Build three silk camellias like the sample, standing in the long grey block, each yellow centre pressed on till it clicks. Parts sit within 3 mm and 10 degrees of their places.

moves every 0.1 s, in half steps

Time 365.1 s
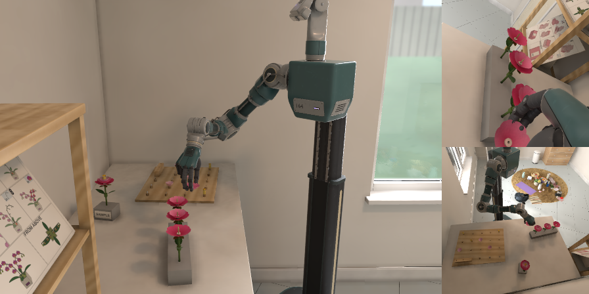C516 R473638593500600500464500407045t515516624i524577625m506576625r490542556l478542551e506607695

R493472395498520500500
R493474395498518500500
R494478393500518502500
R494484393500520502500
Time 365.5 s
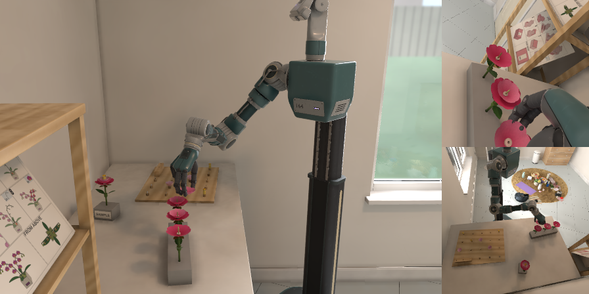C516 R471633569501600500451500413045t515516624i524577625m506576625r490542556l478542551e503611669

R494486391498518502500
R492490391498516502500
R492494391500516502500
R492498391500514502500
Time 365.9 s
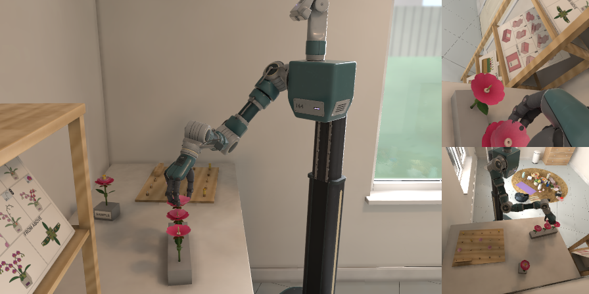C516 R469631545500600500441501419045t515516624i524577625m506576625r490542556l478542551e504608645

R492500393498512502500
R493502397498512502500
R494502413
R498500438498504500500
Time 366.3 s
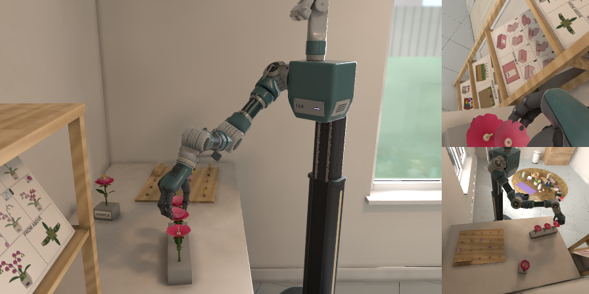C516 R467632524500600500436500423045t515516624i524577625m506576625r490542556l478542551e507600623

R497500466t500509499m501497500r500501499
R499500488
hold
R504500500
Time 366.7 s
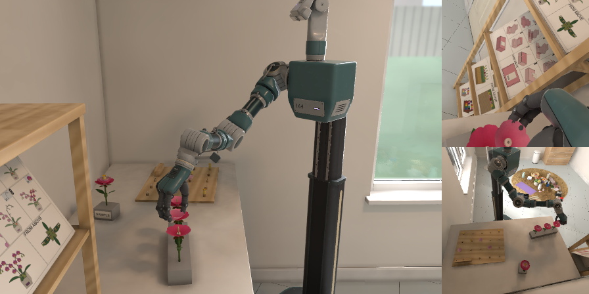C516 R467632521500600500435500424045t514516624i524577625m507576625r490543556l478542551e508597619

R504500500500500502500
hold
hold
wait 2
R504498502
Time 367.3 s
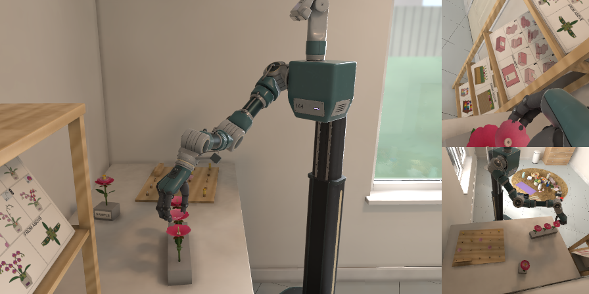C516 R467632521500600500435499424045t514516624i524577625m507576625r490543556l478542551e508597619

R506498503
hold
R504500500
hold
hold
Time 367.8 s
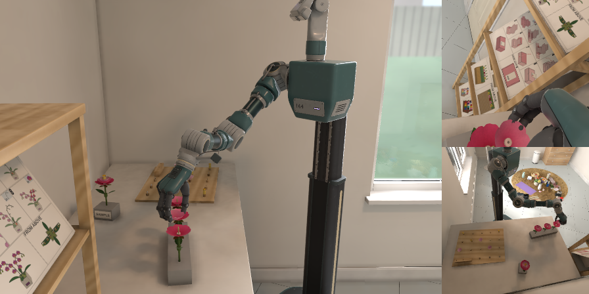C516 R467632522500600500435500424045t514516624i524577625m507576625r490543556l478542551e508597619

R506502501
R508506499
R508510499
R508510501t502509499i499495500
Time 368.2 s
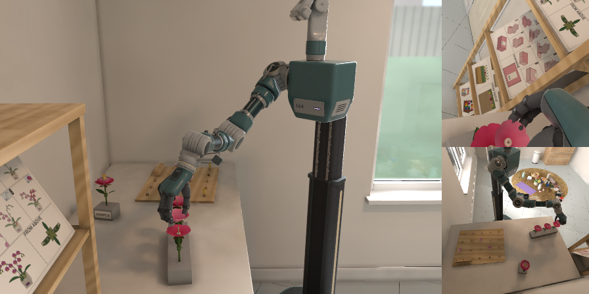C516 R468634521500600500435500424045t514516624i524577625m507576625r490543556l478542551e509598619

R508510501
R506508501
R506508499
R508510499
